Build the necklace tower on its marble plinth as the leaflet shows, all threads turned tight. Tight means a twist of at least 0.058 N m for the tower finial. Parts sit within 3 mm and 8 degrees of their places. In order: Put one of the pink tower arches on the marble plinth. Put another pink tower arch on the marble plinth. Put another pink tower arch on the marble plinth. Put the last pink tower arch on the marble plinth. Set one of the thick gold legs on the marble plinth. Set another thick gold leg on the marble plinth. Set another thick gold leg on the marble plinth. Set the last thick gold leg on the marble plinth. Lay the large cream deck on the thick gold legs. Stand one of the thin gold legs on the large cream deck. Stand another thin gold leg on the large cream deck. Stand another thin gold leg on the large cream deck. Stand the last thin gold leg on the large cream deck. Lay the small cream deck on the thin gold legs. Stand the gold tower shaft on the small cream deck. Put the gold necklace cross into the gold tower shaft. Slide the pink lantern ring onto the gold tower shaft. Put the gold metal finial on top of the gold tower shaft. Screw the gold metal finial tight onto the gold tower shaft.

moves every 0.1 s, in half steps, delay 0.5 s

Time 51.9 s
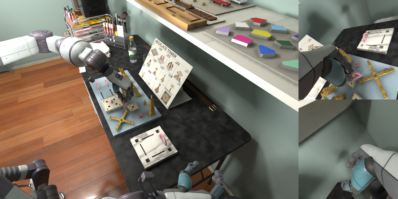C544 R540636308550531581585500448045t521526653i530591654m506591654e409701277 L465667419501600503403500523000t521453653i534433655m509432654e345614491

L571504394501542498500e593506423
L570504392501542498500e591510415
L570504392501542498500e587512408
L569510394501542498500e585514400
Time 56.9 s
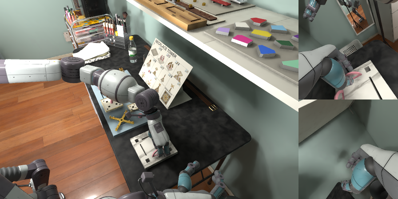C544 R540636308550531581585500448045t521526653i530591654m506591654e409702277 L507685355505600499449504586017t522461653i534424655m509423655e398628439

L426472593499468502500e424472612
L416488603499464502500e410480613
L417496605499464502500e404484605
L416500603499466502500e401488595
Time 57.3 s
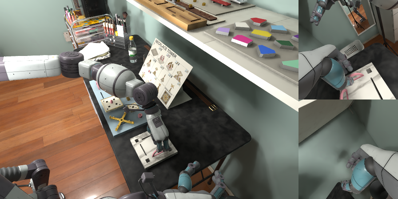C544 R540636308550531581585500448045t521526653i530591654m506591654e409702277 L505676358505600499447504585020t521462653i534422655m509421655e397622442

L416500603499466502500e401492585
L416500603501466502500e397494578
L419500605501464502500e395494570
L418500603501464504500e393492564
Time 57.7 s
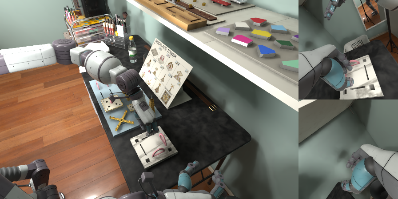C544 R540636309549531581585500448045t521526653i530591654m506591654e409701277 L489670379505600500427503569023t521463653i534420655m509421655e379614468

L416502603499464504500e391496556
L418500603499466502500e387496551
L417500605501466502500e387500543
L419500605501466502500e388496537
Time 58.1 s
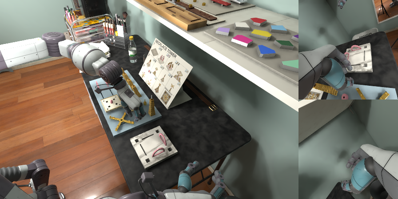C544 R540636308549531581585500448045t521526653i530591654m506591654e409701277 L474670398504600501415504552023t521463653i534420655m509421655e363613481

L418500603501464502500e388494530
L418500603499464502500e388492524
L416500603499464502500e387494518
L417500605501466502500e388488514
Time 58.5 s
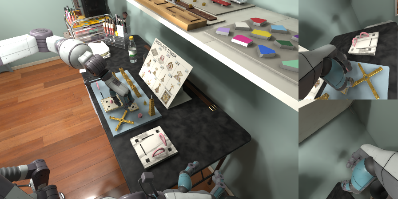C544 R540636308549531581585500448045t521526653i530591654m506591654e409701277 L457670419503600500404503529023t521463653i534420655m509421655e340613493

L417500605501466502500e389484509
L419500605501464502500
L418500603499464502500
L418504603499466502500
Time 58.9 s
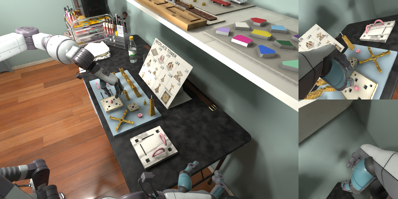C544 R540636308549531581585500448045t521526653i530591654m506591654e409701277 L441670440502600500400502504023t521463653i533420655m509421655e317612500

L419510601501466502500e402486489
L424522595501468502500e416486488
L438530577501474502500
L462540550501484502500
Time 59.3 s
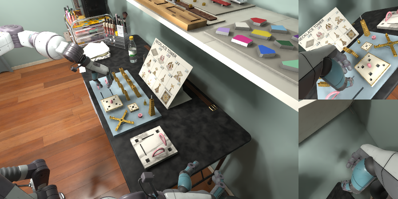C544 R540636308549531581585500448045t521526653i530591654m506591654e409702277 L424670461502600500402502480023t521463653i533420655m509421655e294610502

L483534523500492500500
L494522508
L499506502
hold
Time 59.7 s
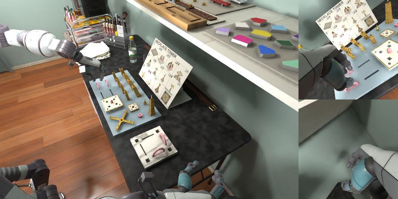C544 R540636308549531581585500448045t521526653i530591654m506591654e409702276 L407674483501600499410500456023t521463653i533420655m509421655e270607500

hold
L500512500
L500526500502500499500t500498500i500503500m500502500
L500534500i500502499
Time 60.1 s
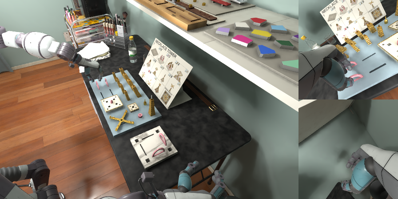C544 R540636308550531581585500448045t521526653i530591654m506591654e409702277 L405679486501600499412500453023t521463653i533420655m509421655e268609499

L501530502t501492499i500504499m499504499
L501518502t500499500i500501500m500501500
L500508500t500495499i500503500m500503499
Lt499502500i500500501m500500501
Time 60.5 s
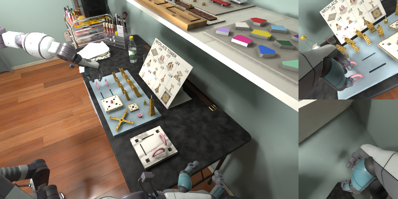C544 R540636308550531581585500448045t521526653i530591654m506591654e409702277 L405681486501600500412500453022t521463653i533421655m509421655e268610499

Lt499500500i500501500m500501500
Lt500498501i500504500m500504500
Li500506500m500505500
Lt500496500i500505500m500505500
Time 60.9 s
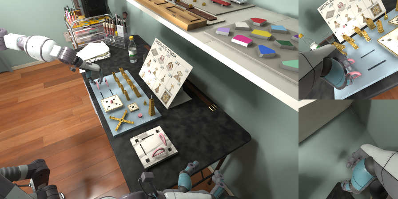C544 R540636308550531581585500448045t521526653i530591654m506591654e409702277 L405685486501600500412501453013t522458653i533425654m509424654e269611499

Lt500495500i500506500m500505500
Lt500495500i500506500m500505500
Lt499500500m500505500
Lt500494497i499503498m500502498
L500502500t501487495i498504497m499504497
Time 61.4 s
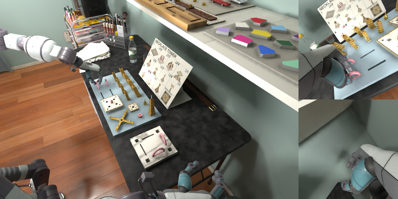C544 R540636308550531581585500448045t521526653i530591654m506591654e409702277 L405685486501600500412501453006t522456653i534430655m509429655e269611499

Lt502481494i498506497m499505497
Lt502484495m499506497
Li499508497
hold
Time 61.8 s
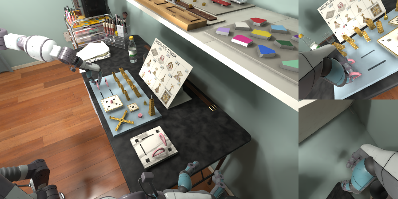C544 R540636308550531581585500448045t521526653i530591654m506591654e409702277 L405685486501600500412501453002t521456654i534433655m509433655e269611499

hold
L500492500
L500482500
L500476500
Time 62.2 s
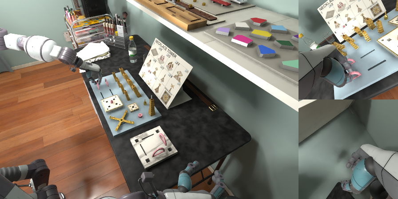C544 R540636308550531581585500448045t521526653i530591654m506591654e409702277 L405685486501600500412501453000t521453653i533432655m509432654e269612499

L501472498e501484502
L505460488
L514446474
L529450438501500502500
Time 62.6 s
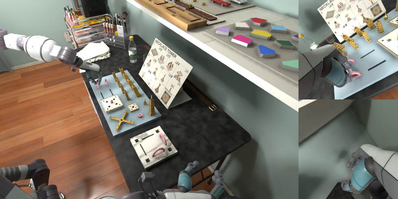C544 R540636308550531581585500448045t521526653i530591654m506591654e409702277 L405684486501600500412501453000t521453653i534433654m509432654e269611499

L545460407e576502515
L558478385e601514514
L561488380502500501500e619520509
L560494378502500501500e626524505
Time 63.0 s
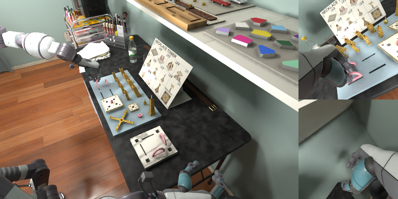C544 R540636308550531581585500448045t521526653i530591654m506591654e409701277 L406676484501600500412501453000t521453653i534433654m509432654e269608499

L558498379e634522497
L561500380502500501500e638524490
L565498381e646522479
L568500382502502501500e647522471
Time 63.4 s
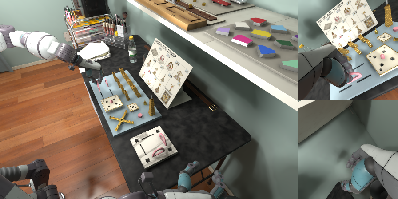C544 R540636308550531581585500448045t521526653i530591654m506591654e409701277 L416670463500600501412501453000t521453653i534433654m509432654e287611502

L570500384e647522460
L571500386501500502500e645516453
L575498387501500502500e642514443
L578498390502500501500e639512433
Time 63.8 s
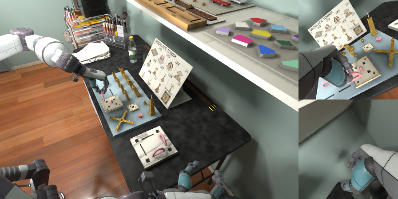C544 R540636308550531581585500448045t521526653i530591654m506591654e409701277 L428670439500600502412501453000t521453653i534433654m509432654e315615500

L582500391e632512427
L585500394502500499500e624508421
L588498397e616504415
L589498399502500499500e608500411
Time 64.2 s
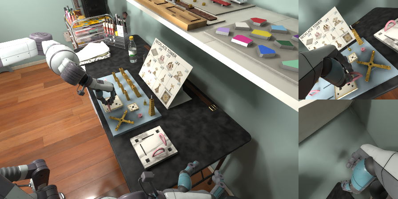C544 R540636308550531581585500448045t521526653i530591654m506591654e409701277 L442670415498600503412500453000t521453653i534433654m509432654e344619491

L589500401e601500406
L591502401502502499500e596496402
L590506403e585500400
L587516408e576502399
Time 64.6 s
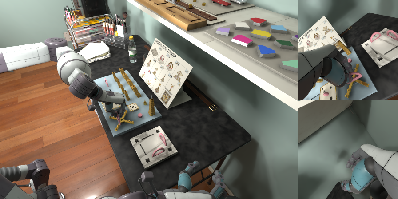C544 R540636308550531581585500448045t521526653i530591654m506591654e409702277 L457670396497600504412500453000t521453653i534433654m509432654e364620479

L578528419501500498500
L553536444
L530538471
L511526493499500498500
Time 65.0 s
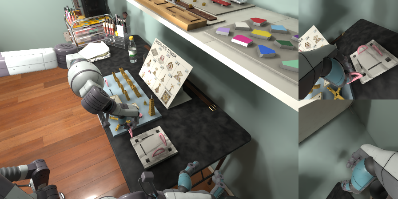C544 R540636308550531581585500448045t521526653i530591654m506591654e409701277 L477670373496600505412499453000t521453653i534433654m509432654e390620455

L502512501
hold
hold
hold
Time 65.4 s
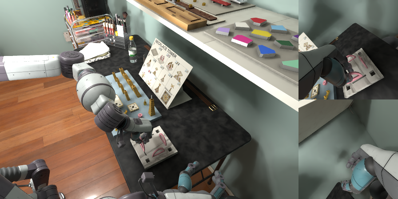C544 R540636308550531581585500448045t521526653i530591654m506591654e409701277 L488676361496600506412500453000t521453653i534433654m509432654e398623440

L500502500501500498500
L498504501502498493500
L498506501502498491500
L501508502
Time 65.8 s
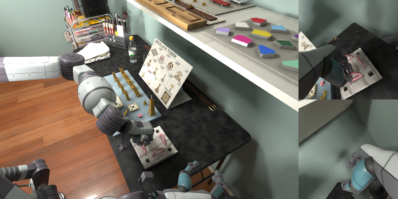C544 R540636308550531581585500448045t521526653i530591654m506591654e409701277 L489678361497600506412500453000t521453653i534433654m509432654e398624440

L500510500
L500512500
L501510498
L501508498e501500498
L501506498498500499500e499500502
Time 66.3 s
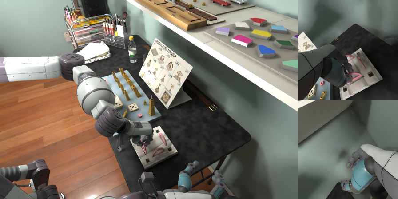C544 R540636308550531581585500448045t521526653i530591654m506591654e409701277 L489678361501600507412504452000t521453653i534433654m509432654e398625440

L499508502493500498500e492506510
L497510505493500496500
L497512505493500496500
L497512503495500497500
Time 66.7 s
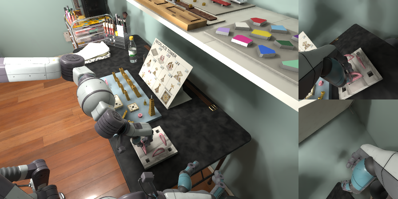C544 R540636308550531581585500448045t521526653i530591654m506591654e409701277 L489680361501600507412504452000t521453653i534433654m509432654e397625440

L499514502
L501512502498500499500
L501510502
hold
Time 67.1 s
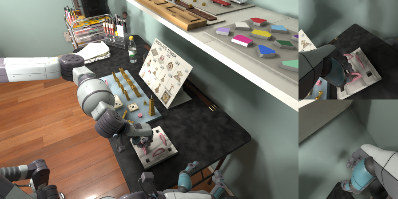C544 R540636308550531581585500448045t521526653i530591654m506591654e409702277 L489682361503600503412504452000t521453653i534433654m509432654e396627442

hold
L500500500
hold
hold
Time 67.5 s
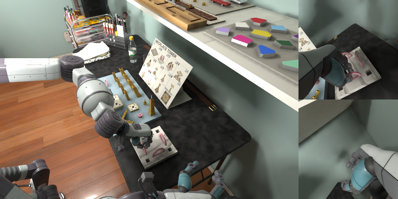C544 R540636308550531581585500448045t521526653i530591654m506591654e409702277 L488684361504600501412504452000t521453653i534433654m509432654e394629443

hold
hold
hold
Lt502490497i498506498m500505498
Lt500497499i500502499m500502499
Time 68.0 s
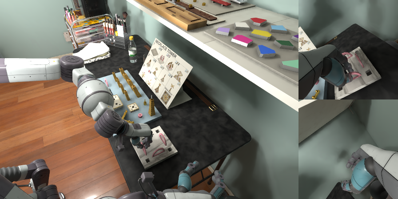C544 R540636308550531581585500448045t521526653i530591654m506591654e409702277 L488684361504600501412504452000t521453653i534433654m509432654e394629443

Lt500501500i500499500m500499500
hold
Li500499500m500499500
Lt500501500i500499500m500499500
Lt500503500i500497500m500496500
Lt500507500i500492500m500493500
Li500493500
Lt500503500
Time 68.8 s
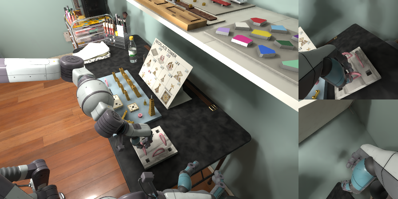C544 R540636308550531581585500448045t521526653i530591654m506591654e409702277 L488684361504600501412504452003t521455653i534431655m509431654e394629443

hold
hold
L500496500t500497500i500502500m500502500
L500480500t500495500i500505500m500505500
L499462502t500502500i500498500m500498500
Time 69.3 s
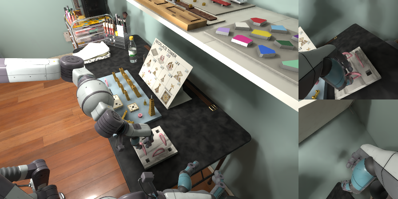C544 R540636308550531581585500448045t521526653i530591654m506591654e409702277 L488684361504600501412504452017t521461653i534424655m509424654e394629443

L492446517502500501500
L481440536505500503500e492462531
L464450568507500504500e474462557
L450466592508500506500e458466574
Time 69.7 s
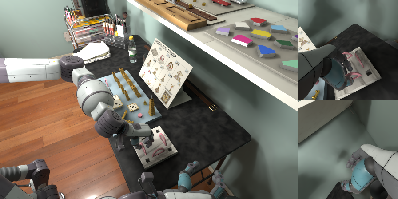C544 R540636308550531581585500448045t521526653i530591654m506591654e409702277 L488684361504600501412504452016t521460653i534423655m509424654e394629443

L442484609508500508500e442478584
L442492613508500508500e437480581
L442500613508500508500e429486581
L441500611510500508500e429482575
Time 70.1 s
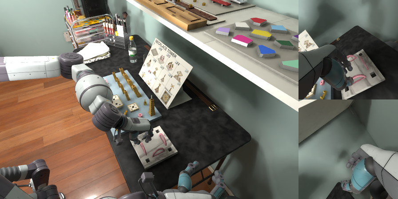C544 R540636308550531581585500448045t521526653i530591654m506591654e409701277 L487675365504600503412504452019t521462653i534422655m509422654e394624446

L441500611510500508500e426480572
L439500612510500508500e423478568
L439502612510500508500e418478566
L441502611510500508500e419476559
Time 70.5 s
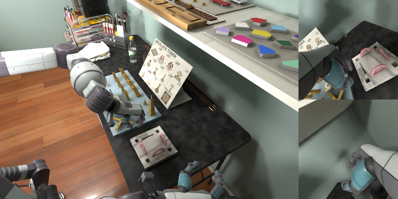C544 R540636308549531581585500448045t521526653i530591654m506591654e409702277 L474670388499600509412504453020t521462653i534422655m509422655e380618466

L441500611508500508500e414478556
L441500611508498508500e413480553
L441500611510498508500e410480549
L441500611510500508500e410480543
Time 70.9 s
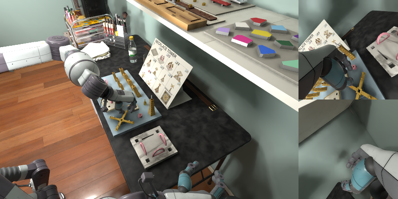C544 R540636308549531581585500448045t521526653i530591654m506591654e409702277 L462670411495599516412503453020t521462653i534422655m509422655e364615480

L441502611510500508500e407480540
L439502612510500508500e407482533
L441500611510500506500e406480529
L441502611510500506500e405482526
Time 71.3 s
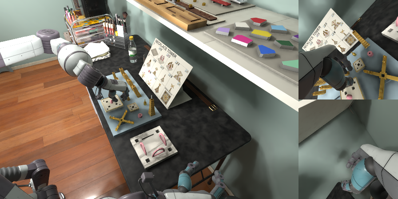C544 R540636308549531581585500448045t521526653i530591654m506591654e409702277 L452670431491597522412502453020t521462653i534422655m509422655e351611489

L441506611510500506500e408484521
L442510609510500506500e413488515
L444522600508500506500e418494512
L453532587508500506500e436500507
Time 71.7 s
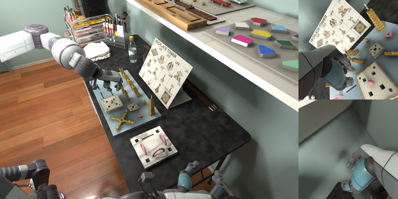C544 R540636308549531581585500448045t521526653i530591654m506591654e409701277 L438671457486595529412502453020t521462653i534422655m509422655e327606499

L470538558
L485536529
L496524507
hold
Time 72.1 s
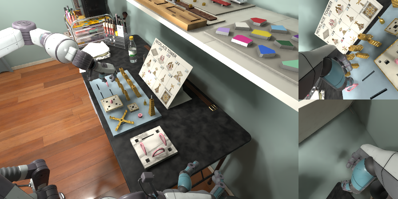C544 R540636308549531581585500448045t521526653i530591654m506591654e409702277 L428672476483592535411502454020t521462653i534422655m509422655e313604502

hold
L500500500
L500512500
L502524499t500498500i500502500m500502500
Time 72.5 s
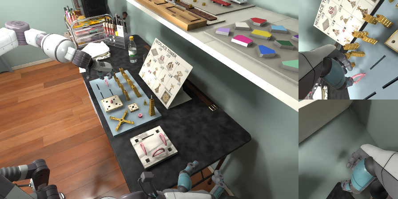C544 R540636308550531581585500448045t521526653i530591654m506591654e409702276 L421678489481590538411501454020t521462653i534422655m509422655e304606503

L502532499t501497500
L502530499t501492498i499504499m500504499
L500520500t500499500i500501500m500501500
hold
Lt500503501
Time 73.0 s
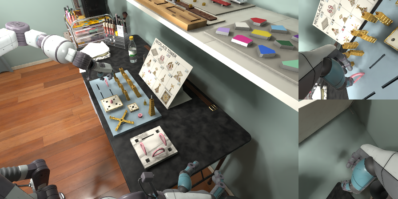C544 R540636308550531581585500448045t521526653i530591654m506591654e409702277 L421681490481590538411501454020t521462653i534422655m509422655e304607502

Lt500501500i500501500m500501500
Lt500496500i500505500m500505500
Li500505500
Li500505500m500505500
